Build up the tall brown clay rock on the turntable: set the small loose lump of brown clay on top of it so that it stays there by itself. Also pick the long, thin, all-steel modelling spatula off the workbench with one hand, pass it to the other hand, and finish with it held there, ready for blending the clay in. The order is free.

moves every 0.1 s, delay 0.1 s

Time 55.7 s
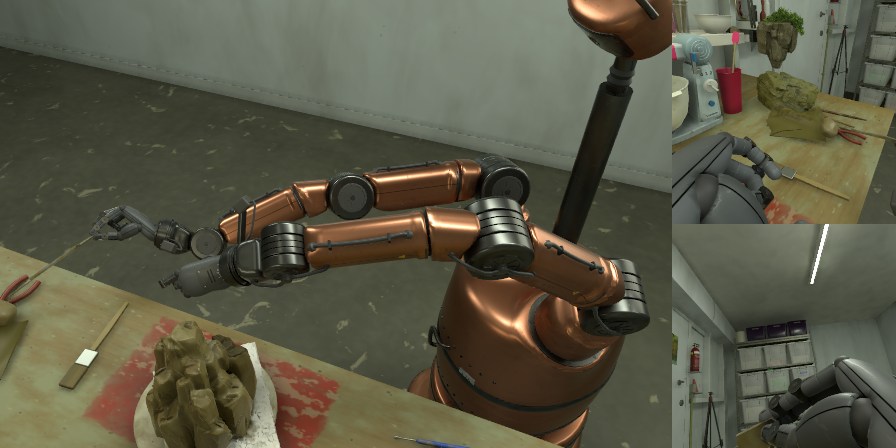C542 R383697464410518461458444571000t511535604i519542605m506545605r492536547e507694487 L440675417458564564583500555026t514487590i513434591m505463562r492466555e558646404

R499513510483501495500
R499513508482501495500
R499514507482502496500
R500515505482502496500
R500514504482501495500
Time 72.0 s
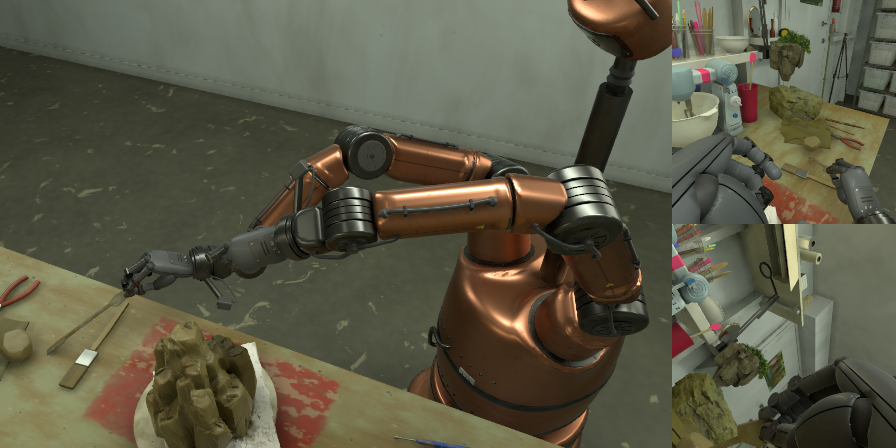C542 R410698428418548469455412484000t513535604i521543604m506544604r492536547e515663487 L463654410458564564583500555026t514487590i513434591m505463562r492466555e580628399

R512498502
hold
R502499501
hold
hold
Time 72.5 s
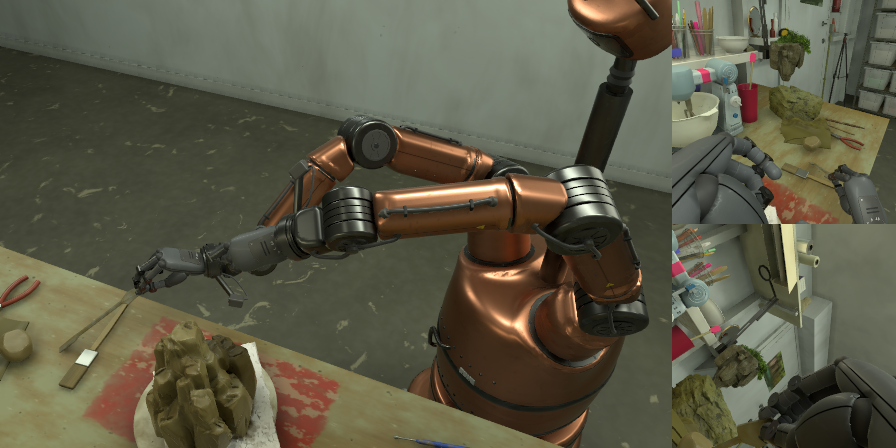C542 R414697429418548469455412484000t513535604i521543605m506544604r492536547e516660488 L463654410458564564583500555026t514487590i513434591m505463562r492466555e580628399

R499487499500499503500
R498476498499499506500
R497473498499500508500
R496476499499500508500
R492479499499500508500t505528484i496488495m498485491
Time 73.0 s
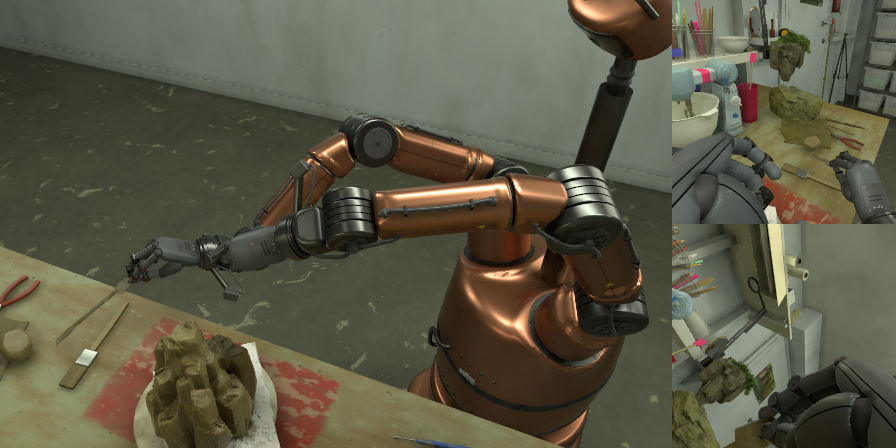C542 R412687428414539468464408484000t513535604i521543605m506544605r492536547e516659488 L463654410458564564583500555026t514487590i513434591m505463562r492466555e580628399

R488482498499500508500
R484486496499500508500
R480491496498500508500t505522488m499487492
R479499497499500508500t501515491m500494496
R480506497499500508500t501510494i494490495
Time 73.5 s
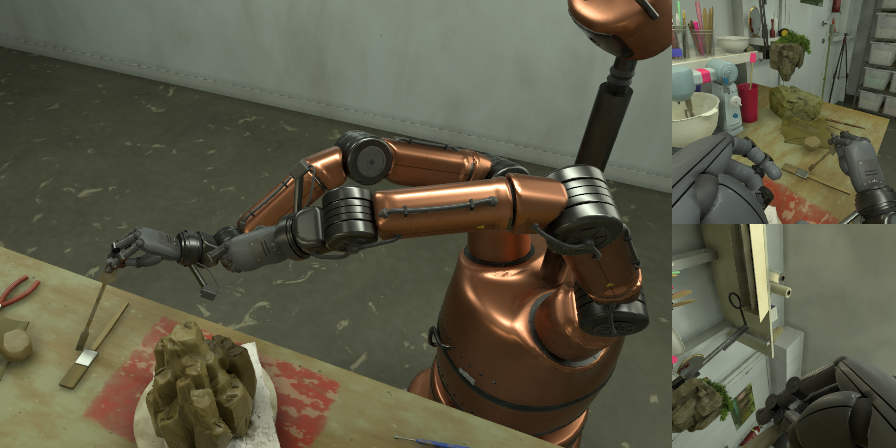C542 R403681426409525467478403486000t514552596i521538603m504532597r492536547e512670482 L463654410458564564583500555026t514487590i513434591m505463562r492466555e580628399

R483509497499500507500t502509495m500500501
R485511497499500505500
R487511498499500505500
R492514499500501502500i496493497
R497516500501501498500m500498499
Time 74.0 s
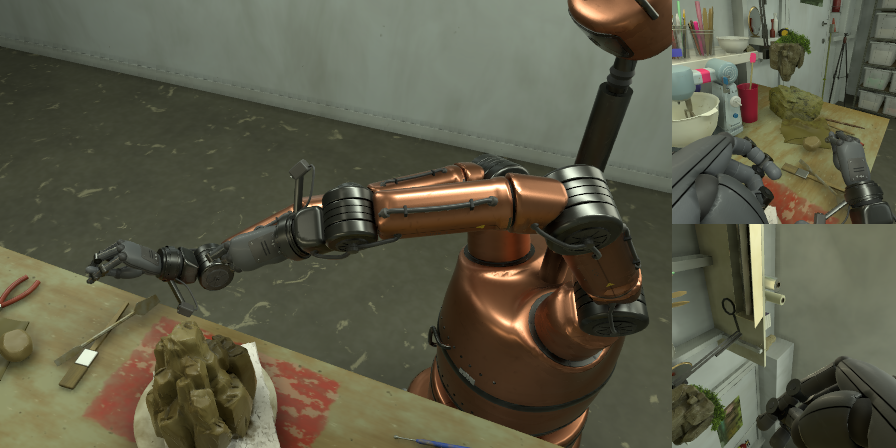C542 R395687424407518467486402487000t513555595i520537603m504533599r492536547e511696473 L463654410458564564583500555026t514487590i513434591m505463562r492466555e580628399

R497509501503500494500
R494504502505498490500t502503498i496494497m500499500r500501499
R493501502506498487500t500496503i498497498m500503502r500501498
R493501503506498486500t499489507i500500499m500507504
R494504503506498486500t499484509i502502500m500510505
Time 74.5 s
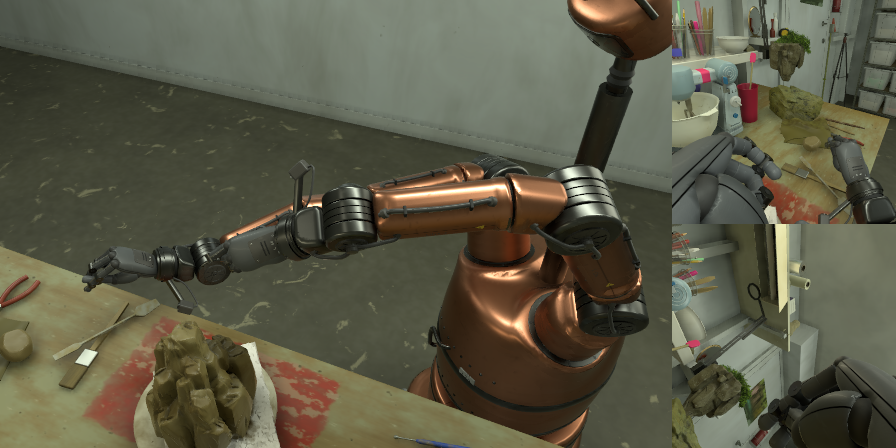C542 R392691425413537467468408478000t513554596i520538603m504533599r492537545e510692475 L463654410458564564583500555026t514487590i513434591m505463562r492466555e580628399

R496512502506500487500r500499502
R498516502506501487500i501502500r500499504
R501517502506501487500t497487506r500499504
R502512502504501490500i501501499r500499503
Rr500499502
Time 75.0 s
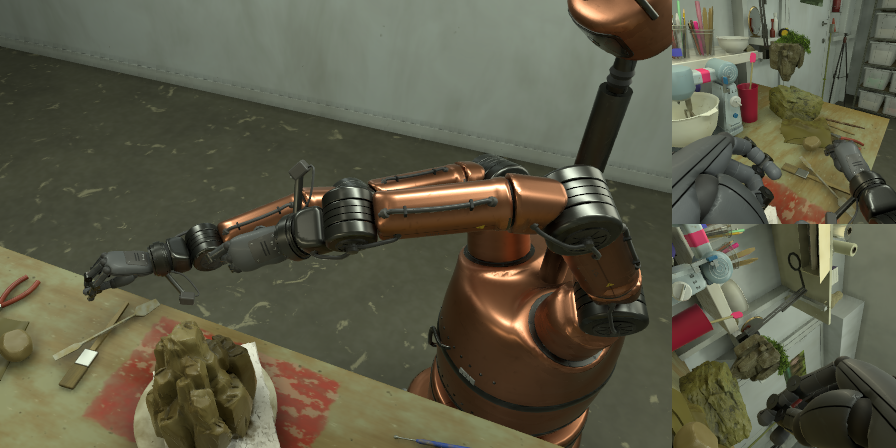C542 R392700427424559473448420470000t514549601i521540603m504537602r492535549e510689476 L463654410458564564583500555026t514487590i513434591m505463562r492466555e580628399

hold
Rt497488503i501502500r500500502
Rt496489504i501502501r500500502
Rt496491503i501501501m499504502r500500502
Ri502501501
Rt496485504i502506502m499509503
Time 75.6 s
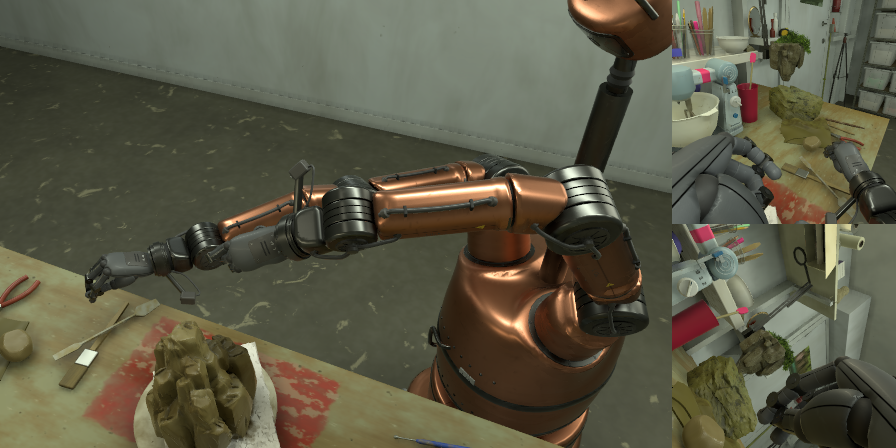C542 R392700427424560473448420470000t513548602i522540603m504537601r492535552e510688476 L463654410458564564583500555026t514487590i513434591m505463562r492466555e580628399

Rt496468506i504523504m500529507r500499502
Rt497452502i502538502m500548504r500499503
Rt497454498i501538499m500542501
Rt500469496i498526498m501524498r500500502
Rt501482497i498515498m501512498
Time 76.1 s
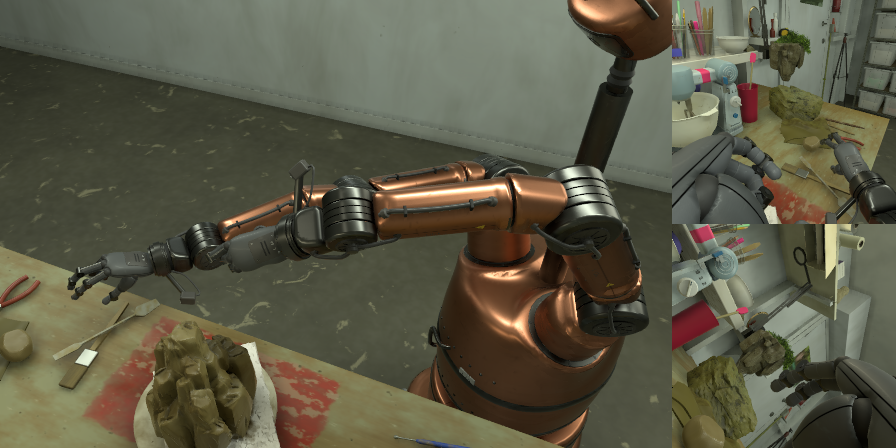C542 R392700427424560473448420470073t510498604i525582605m503584606r492534555e510688476 L463654410458564564583500555026t514487590i513434591m505463562r492466555e580628399

Ri496507499m501506499
hold
Rt501499500i497501500
Rm501500500
Rt501500500
R503501502501499499500
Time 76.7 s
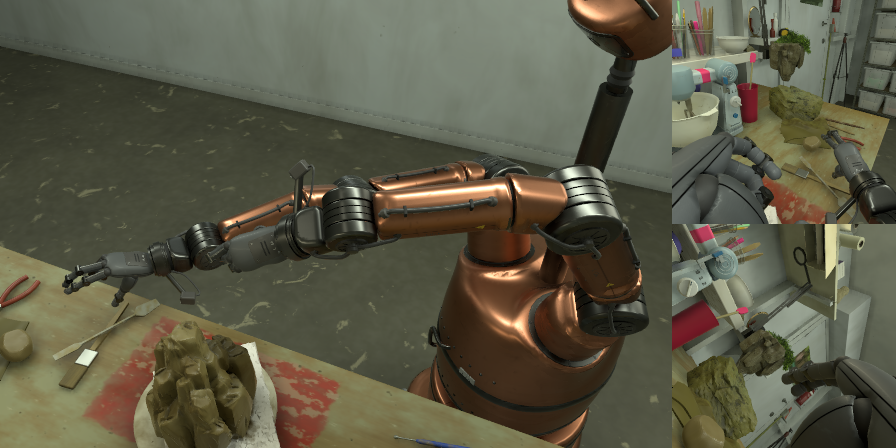C542 R392700427424560473448420470081t512489603i521589604m505590605r492534556e510688476 L463654410458564564583500555026t514487590i513434591m505463562r492466555e580628399

R507503507501497497500t501500500
R512505512502494495500
R517507516502492493500
R521509518503490491500
R524511520503489490500
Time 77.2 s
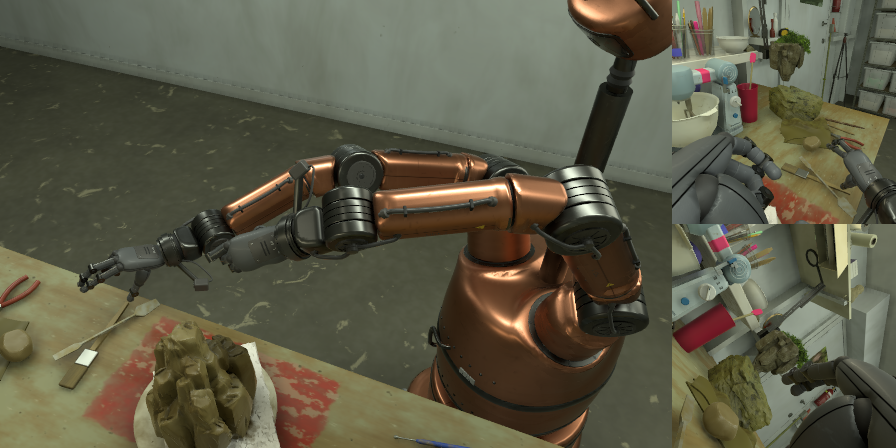C542 R399704433434568468444427461081t513489603i520589604m505590605r492534556e510673490 L463654410458564564583500555026t514487590i513434591m505463562r492466555e580628399

R522511518503490491500
R514508513502492493500
R509507509502494495500e500502519
R508508509502495496500e503490502
R510511506502494495500e503489496
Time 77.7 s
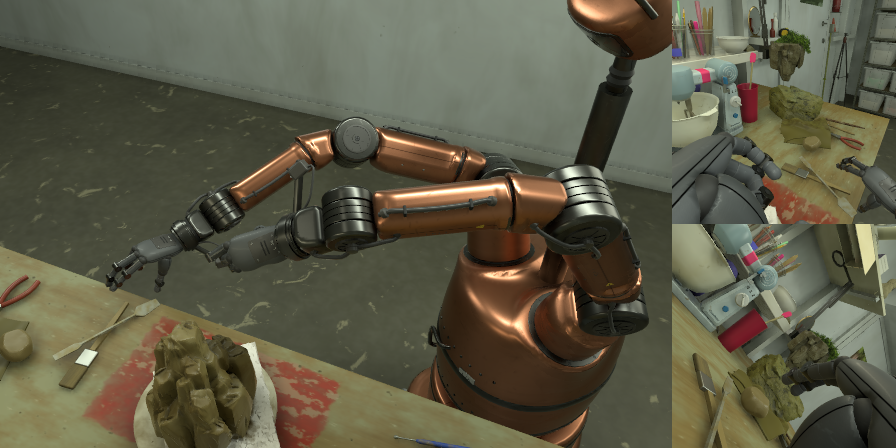C542 R407709440448577462442436450081t513489603i520589604m505590605r492534556e510670504 L463654410458564564583500555026t514487590i513434591m505463562r492466555e580628399

R509519507502494494500
R506524506501495495500
R503524502501496496500
R500520500501497498500
R499515498500498499500
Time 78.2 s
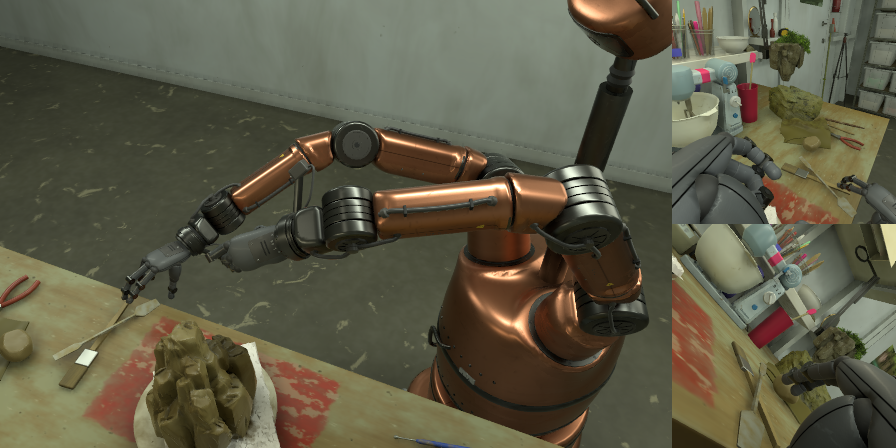C542 R410720442458582460442442443081t513489603i520589604m505590605r492534556e510673502 L463654410458564564583500555026t514487590i513434591m505463562r492466555e580628399

R499510499500499499500
hold
hold
hold
hold
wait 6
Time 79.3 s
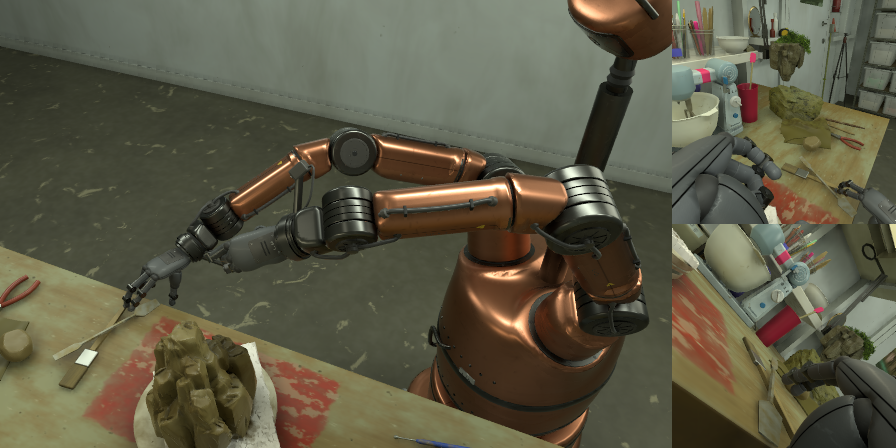C542 R410723442459582460442443443081t513489603i520589604m505590605r492534556e509675501 L463654410458564564583500555026t514487590i513434591m505463562r492466555e580628399

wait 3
R501502501
R501504502
R501506502
R501506500
R500505500
R500505500
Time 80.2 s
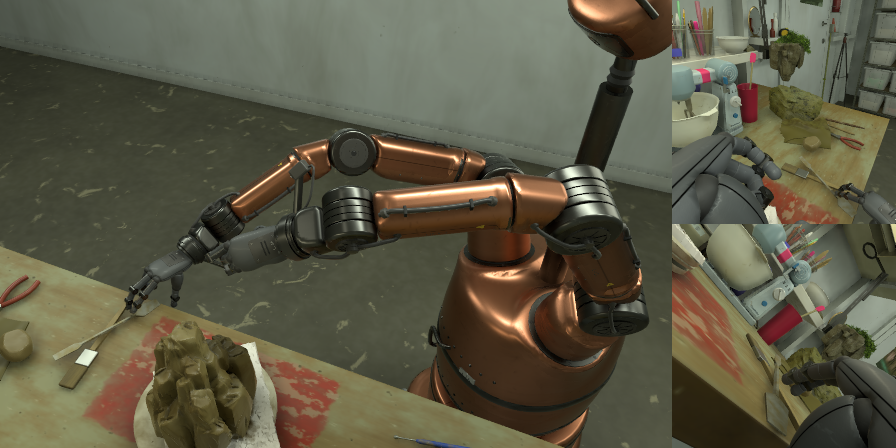C542 R410726442459582460441443443081t513489603i520589604m505590605r492534556e509676502 L463654410458564564583500555026t514487590i513434591m505463562r492466555e580628399

R500505500
R500505500
R500505500
R501505500
Ri499498501
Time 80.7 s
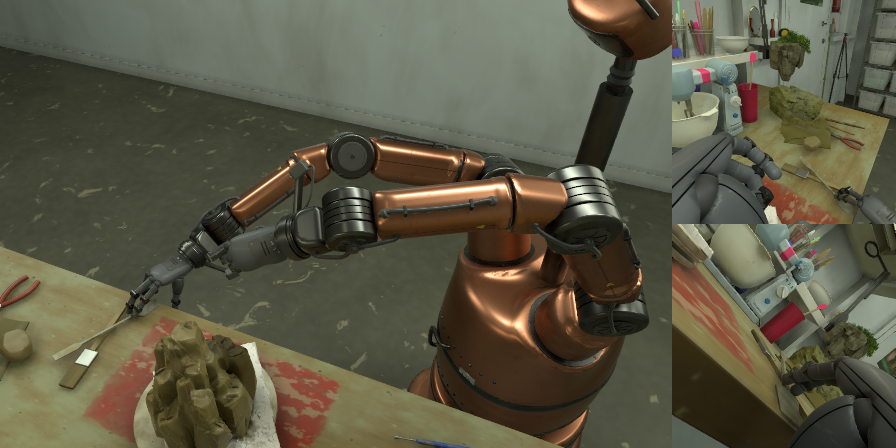C542 R410729442459582460442443443081t513489603i521589604m505590605r492534556e508678502 L463654410458564564583500555026t514487590i513434591m505463562r492466555e580628399

hold
hold
Ri499498500
R500501501
R501501503i499499500
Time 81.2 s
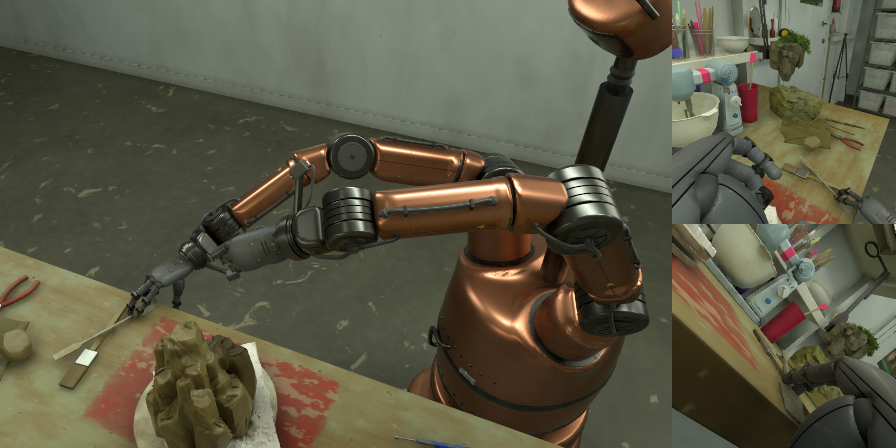C542 R410729442459582460442442443081t513489603i520589604m505590605r492534556e508678503 L463654410458564564583500555026t514487590i513434591m505463562r492466555e580628399

R504501506i498497501m501499500
R506500508i498496502
R507500509
R507501510
R507501509i499499500
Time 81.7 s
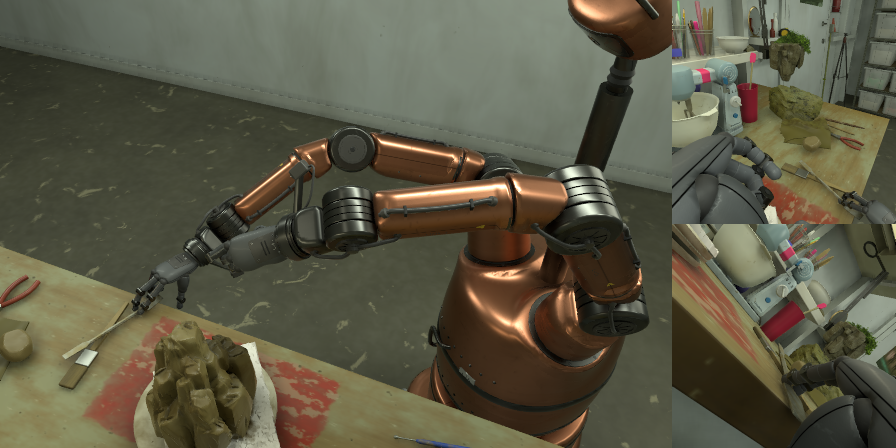C542 R412729446459582460442442443081t513489603i520588605m505590605r492534556e509676508 L463654410458564564583500555026t514487590i513434591m505463562r492466555e580628399

R506501509
R505501507e502499511
hold
Ri498501499m502498501
Ri498502499
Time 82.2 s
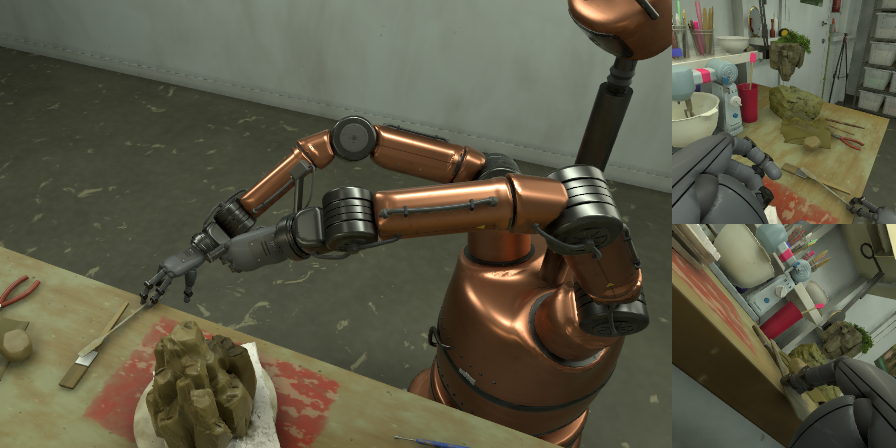C542 R415730449459582460442442443081t513489603i520587605m505591605r492534556e510675513 L463654410458564564583500555026t514487590i513434591m505463562r492466555e580628399

hold
Ri499503499
Rm502497500
R500501500i498503499
hold
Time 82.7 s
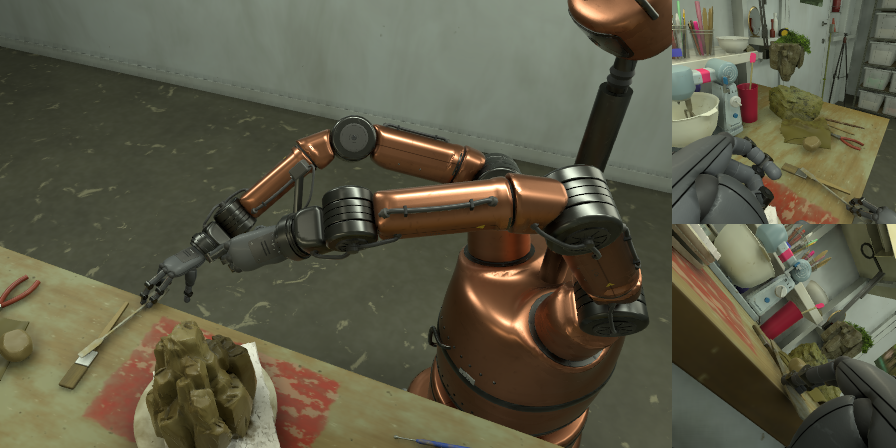C542 R415730449459582460442442443081t513489603i520589604m505591605r492534556e510675513 L463654410458564564583500555026t514487590i513434591m505463562r492466555e580628399

hold
Rm502496500
R501497500t500517501i499500500m501486500
R501491501i499500500m500487500
R500488503498499502500i500501500m500492501
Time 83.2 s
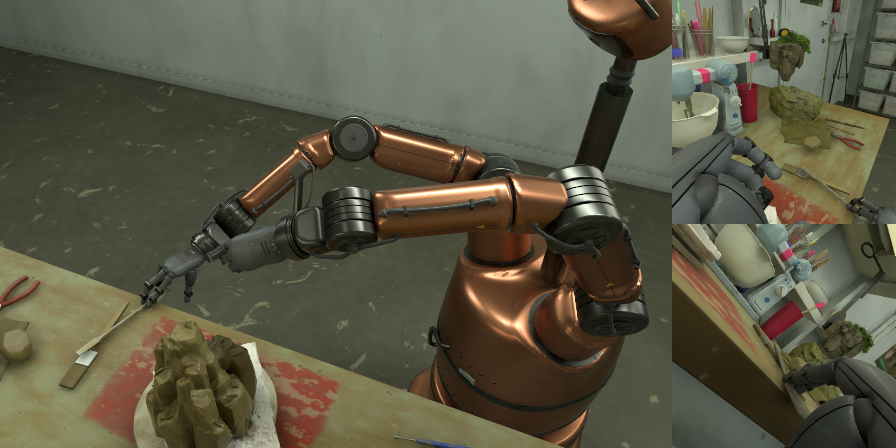C542 R415729449459582460441443443077t513497605i520589604m505585605r492534556e510674513 L463654410458564564583500555026t514487590i513434591m505463562r492466555e580628399

R500492504494497505500t500511500m500506500
R500497505491494508500t500506500i500499500m500499500
R500498506489493510500t500510500i500495502m500492500r500500499
R501498507487493511500i500496501m500496500r499500500
R501499508486494512500i500490500m500488500r499500500
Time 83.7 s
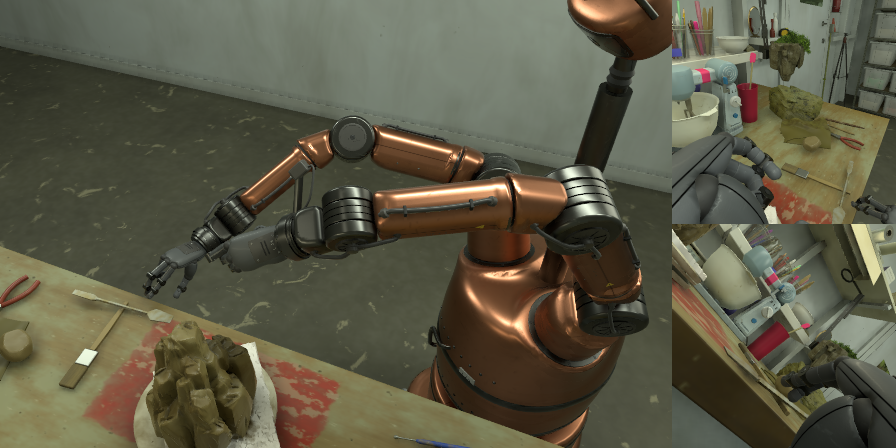C542 R415726451454570445454428447056t513513604i520585606m505577605r492534555e509682518 L463654410458564564583500555026t514487590i513434591m505463562r492466555e580628399

R501501506486496512500t500504500i500491500m500488500r500500501
R501502504486499512500t500502500i500491499r501500500
R502502502486501512500i500491499
R502502502485502512500i500490500m500495500
R501502502486502511500i500488500
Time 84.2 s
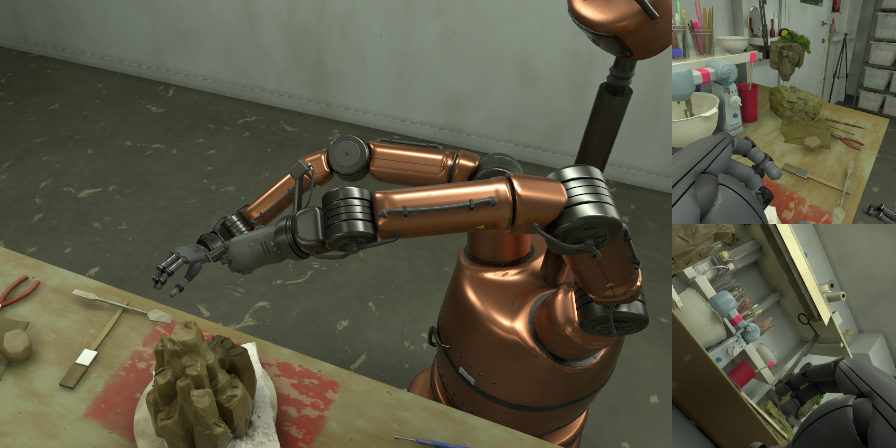C542 R415725453443541429475409468038t513518604i519571605m505564606r492534555e509698520 L463654410458564564583500555026t514487590i513434591m505463562r492466555e580628399

R501503501488501510500t500509498i500496500m500494498r500500499
R501502501489501509500t499500500i500496500m500499500r499500500
R501502501490501508500t500506499i500496499m500496499
R501502501492501506500t501512497i500491498m500493498r500500498
R501501500494501505500t500497500i500498500m500501500r500500501
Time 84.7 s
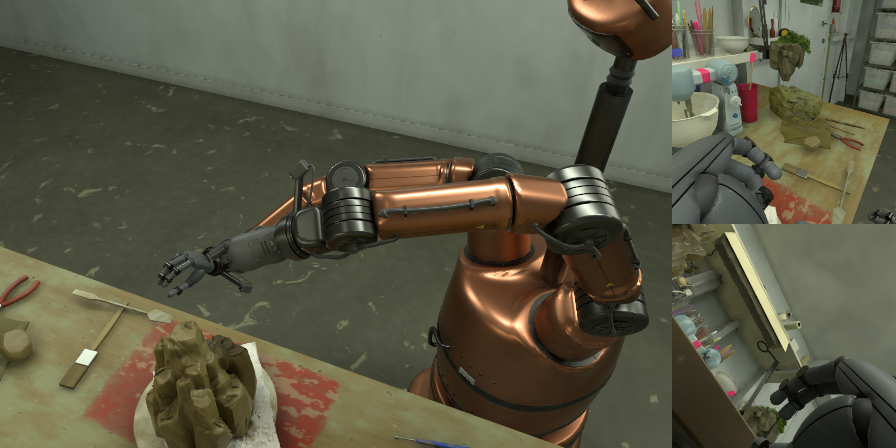C542 R415726453437515424490401488025t513522604i519561605m505559605r491534555e509712514 L463654410458564564583500555026t514487590i513434591m505463562r492466555e580628399

R501500500496501503500t500493501
Rr500500501
hold
hold
Rt504501501i501504500
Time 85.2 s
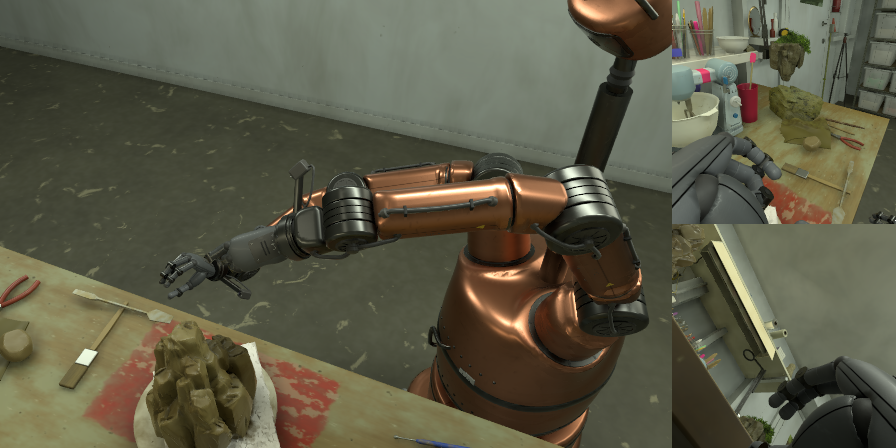C542 R415726453436509424494400493030t513518604i520560605m505561605r491534555e509714512 L463654410458564564583500555026t514487590i513434591m505463562r492466555e580628399

Rt523512499i502520500m500510502r500499506
Rt540530488i502539493m500535501r499507528
Rt540546474i502547484m499553492r496541545
Rt520553463i501540478m499550484r494579527
Rt498545466m499531484r495581499
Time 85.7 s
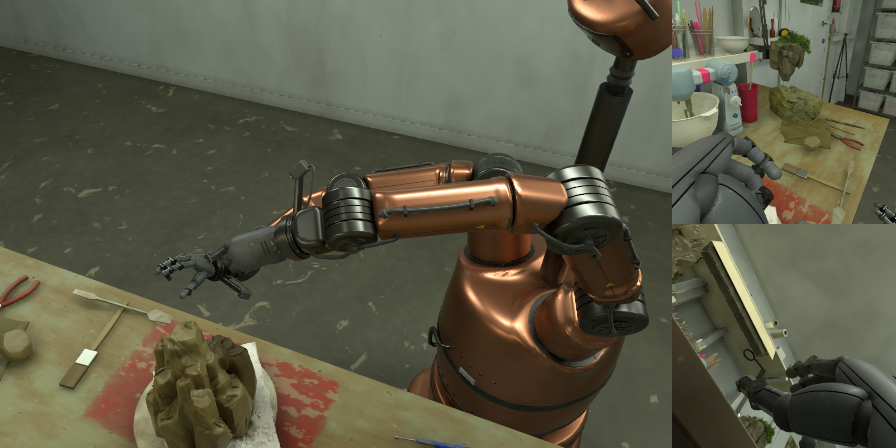C542 R415726453436509424494400493038t560559583i522609593m504610601r488568601e509714512 L463654410458564564583500555026t514487590i513434591m505463562r492466555e580628399

Rt489528479m499514490r497553481
Rt494510492i499500500m499504497r500516490
Rt496496504i494481515m499483510r500498502
Rt494483511i491454524m500443512r502464517
Rt485471511i494433518m501419485r504427502
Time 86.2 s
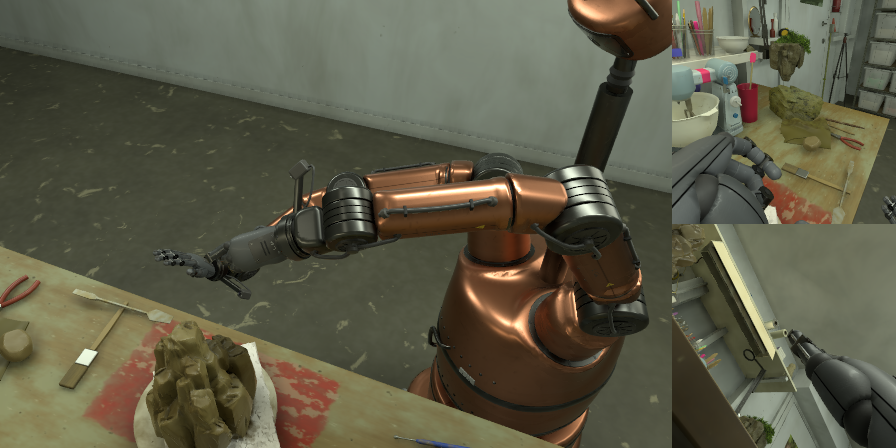C542 R415726453436509424494400493009t549580568i517601598m503603603r486610592e509714512 L463654410458564564583500555026t514487590i513434591m505463562r492466555e580628399

Rt475463503i498439506m502434462r506425471
Rt475468496i501463498m501467461r505450457
Rt482478496i500486497m501493479
Rt491490496i500496499m500499493r500497488
Rt497496498i500497499r500500495
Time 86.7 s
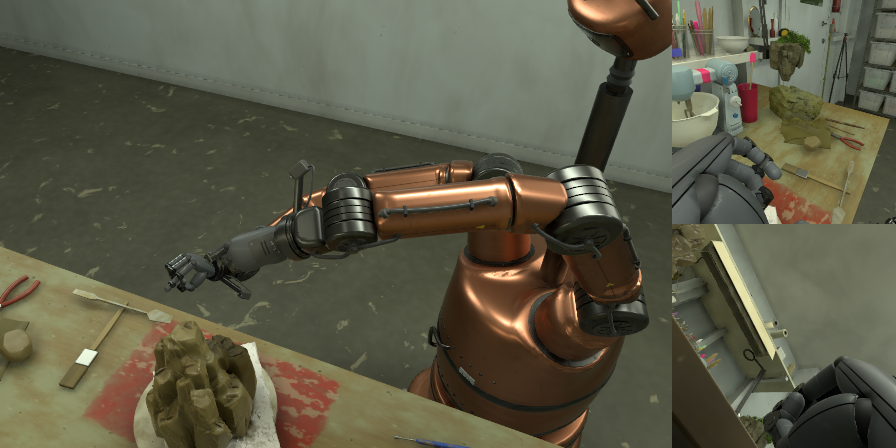C542 R415726453436509424494400493000t520540570i514542605m505537564r492533559e509714512 L463654410458564564583500555026t514487590i513434591m505463562r492466555e580628399

R499497500501500499500t498497498i500496499
R499493499503501497500i500498500
R499489498505503494500r500500499e500481521
R499486496507504491500
R499483495509504489500i500501500
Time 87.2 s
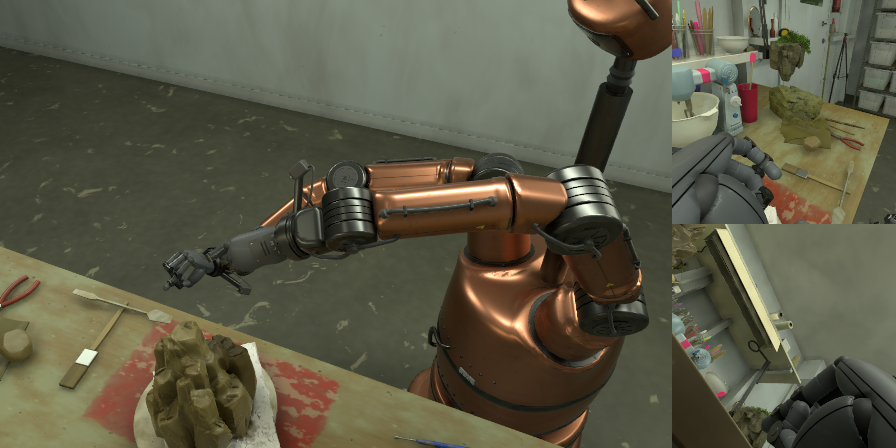C542 R415722452434520428485402487000t518537568i515539604m505537563r492534556e509706519 L463654410458564564583500555026t514487590i513434591m505463562r492466555e580628399

R498480494510504488500
R498481493510505487500
R497482492511505486500
R496485490511505486500i500501501
R495488488511505486500
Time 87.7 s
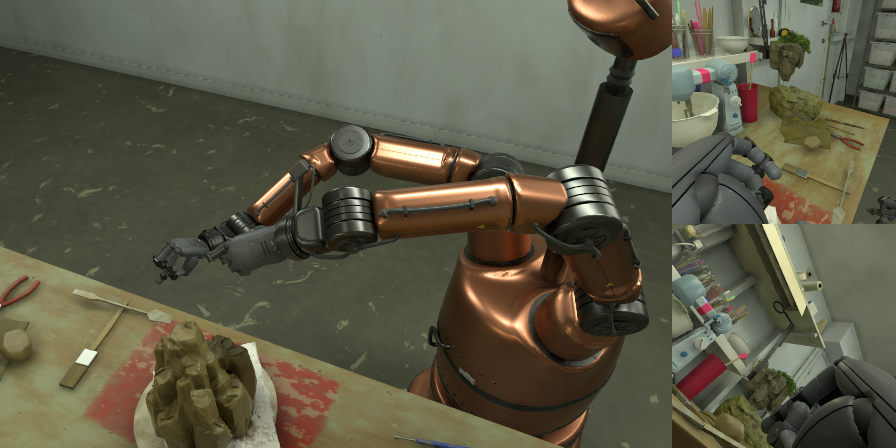C542 R413714449436549440460413471000t518537568i515538604m505537563r492534556e510687524 L463654410458564564583500555026t514487590i513434591m505463562r492466555e580628399

R495491486511505486500
R494493484511505486500i499501501
R493496482511506486500
R492499481511506486500
R491500482511505487500
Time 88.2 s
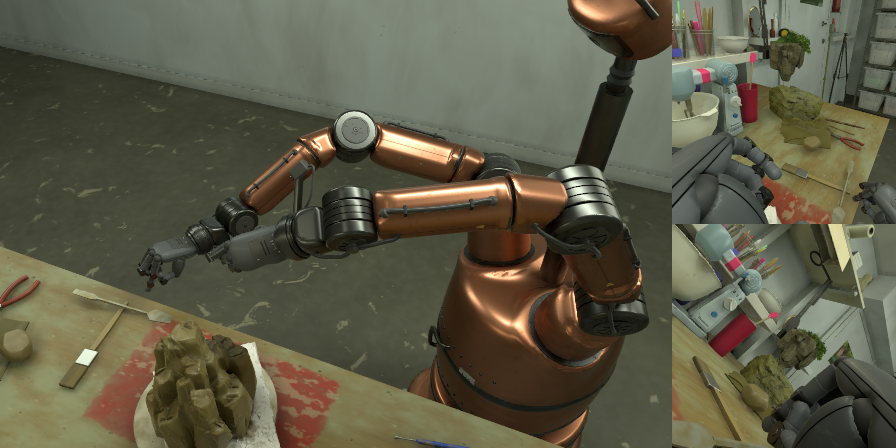C542 R410713441448575459437434460000t518537568i515539604m505537563r492534556e510673510 L463654410458564564583500555026t514487590i513434591m505463562r492466555e580628399

R491501483511505487500
R492502486510505488500
R493502489508505490500
R494505493507504491500
R496506495506503492500
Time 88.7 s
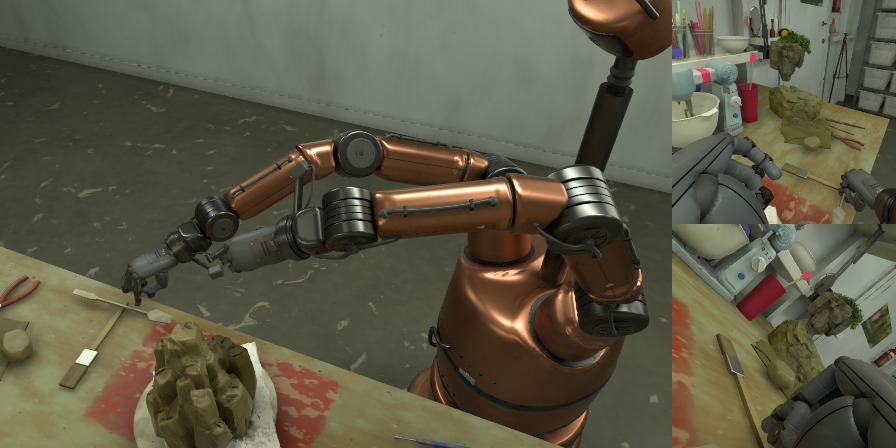C542 R406714434462590477421456457000t518537568i515539604m505537563r492534556e510673491 L463654410458564564583500555026t514487590i513434591m505463562r492466555e580628399

R497506497505502494500
R498505499504502496500
R499503500
R500501500
hold
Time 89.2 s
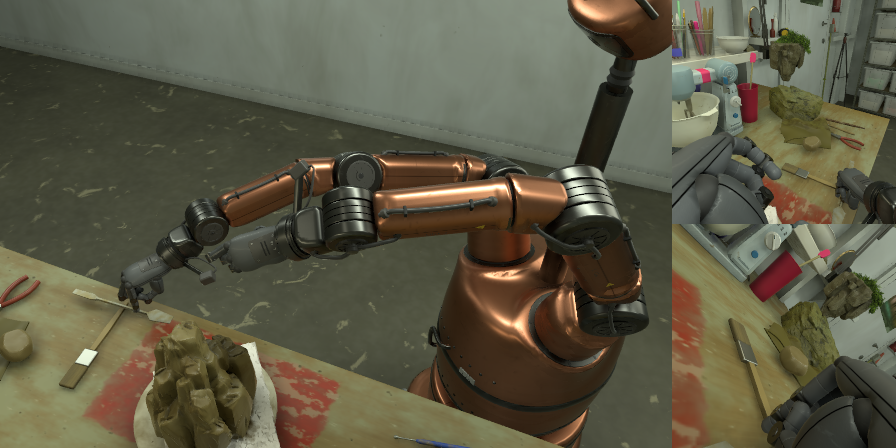C542 R405717434468593483418464456000t518537568i515539604m505537563r492534556e510678485 L463654410458564564583500555026t514487590i513434591m505463562r492466555e580628399

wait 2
R500504500
R501508501
R500510502
R499508502
R500507501
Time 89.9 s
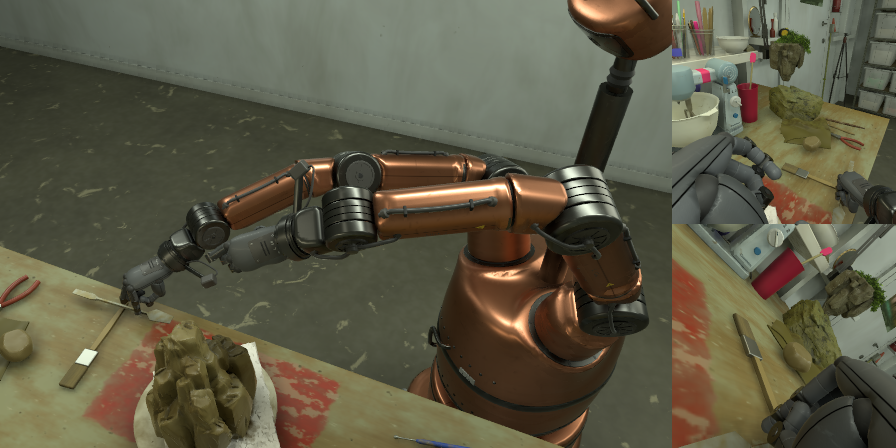C542 R405720434468593483418464457000t518537568i515539604m505537563r492534556e509679486 L463654410458564564583500555026t514487590i513434591m505463562r492466555e580628399

R500504502
R501501503
R501500503
R501499504
R502500504
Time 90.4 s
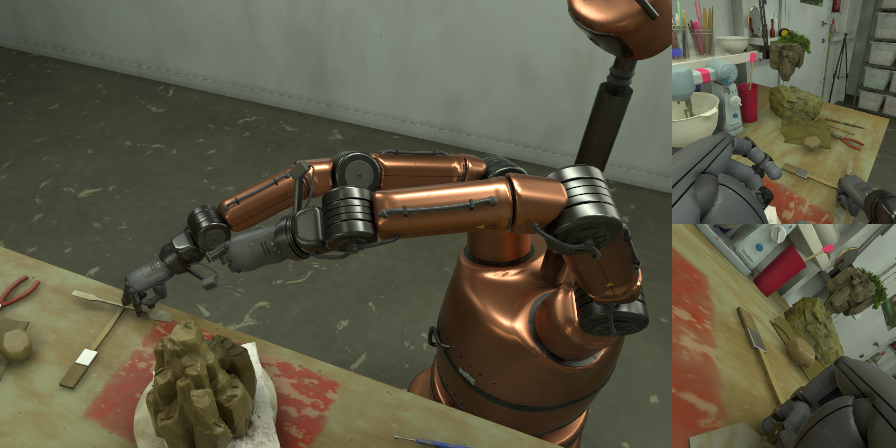C542 R405722435468593483418463456000t518537568i515539604m505537563r492534556e509678487 L463654410458564564583500555026t514487590i513434591m505463562r492466555e580628399

R502499504
R502500503
R502499503
R502499504
R501499504
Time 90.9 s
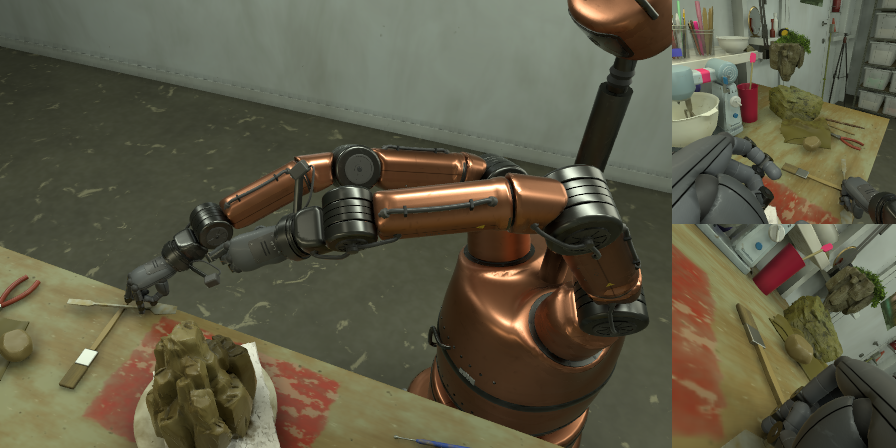C542 R406722437468593483418463457000t518537568i515539604m505537563r492534556e510675490 L463654410458564564583500555026t514487590i513434591m505463562r492466555e580628399

R501500504
R501500504
R501500504
R501500503
R500500503
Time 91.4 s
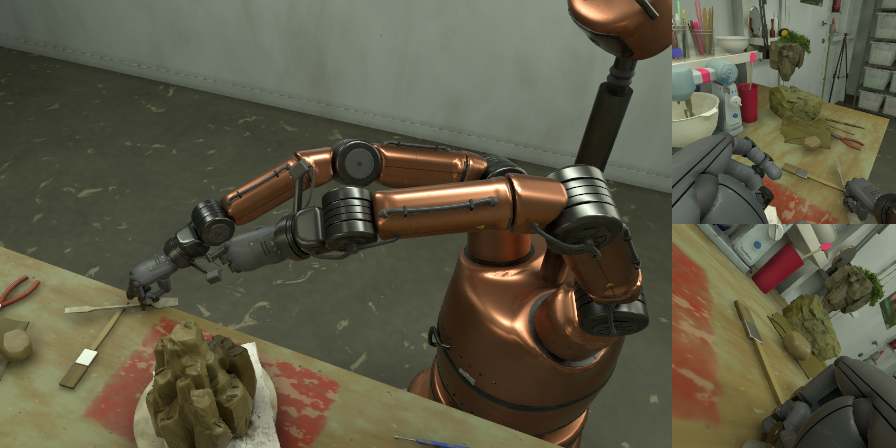C542 R406722439468593483418463457000t518537568i515539604m505537563r492534556e510674491 L463654410458564564583500555026t514487590i513434591m505463562r492466555e580628399

R500499503
R500499503
hold
hold
R501499499
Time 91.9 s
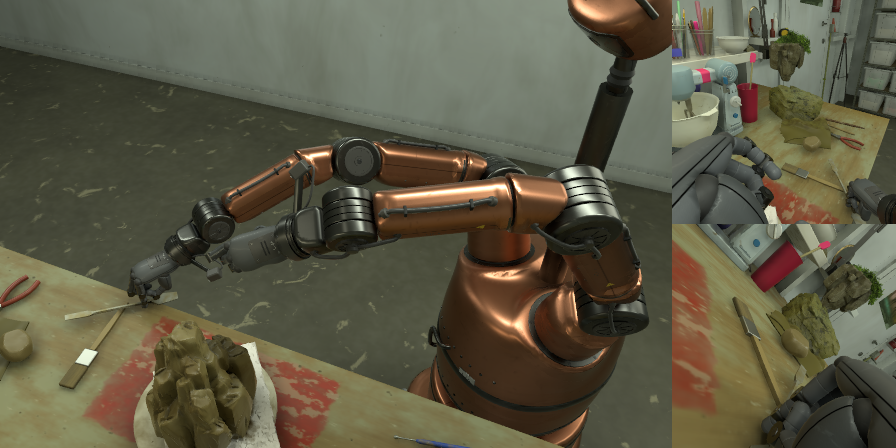C542 R406722441468593483418464457000t518537568i515539604m505537563r492534556e510674492 L463654410458564564583500555026t514487590i513434591m505463562r492466555e580628399

R502498498
R502495497
R501491497
R501486499
R501484500
